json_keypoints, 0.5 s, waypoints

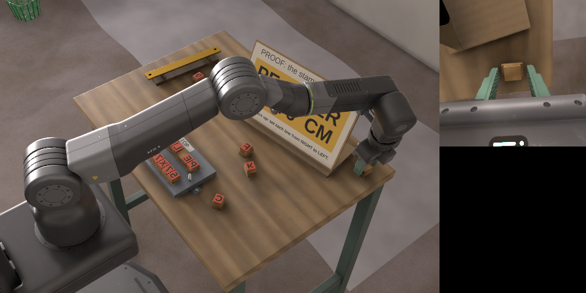R 752 -298 29, 4 17 -99, 100 -4 4, 44. Base. Camera -72 -790 1114, 39 53 -75, 81 -59 0
{"arm": {"points": [746.8, -318.5, 146.8, 719.8, -297.1, 27.5, 783.6, -299.7, 29.7]}, "base": [0.0, 0.0, 0.000]}

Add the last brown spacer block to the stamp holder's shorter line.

{"arm": {"points": [746.2, -318.4, 143.6, 734.8, -297.7, 24.8, 767.6, -299.0, 26.0]}, "base": [0.0, 0.1, 0.000]}
